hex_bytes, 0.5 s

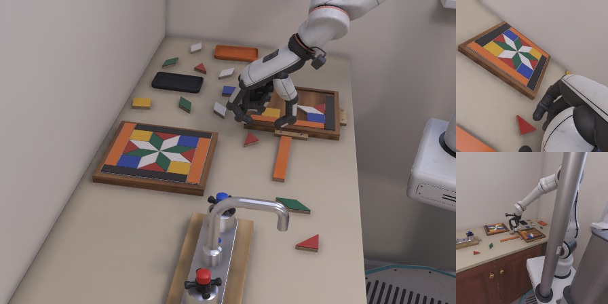R 131 719 1249, 9 100 -2, -98 9 15, 30, tips 23 30 161, 24 99 157, 9 62 105, -14 57 94, -31 55 85. Base. Camera 768, 4 54 84, 100 -7 0

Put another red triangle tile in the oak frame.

81088684E7697F2860E4180D86B7C580A7B37E08008007EC8048057ED8048077F2800800800
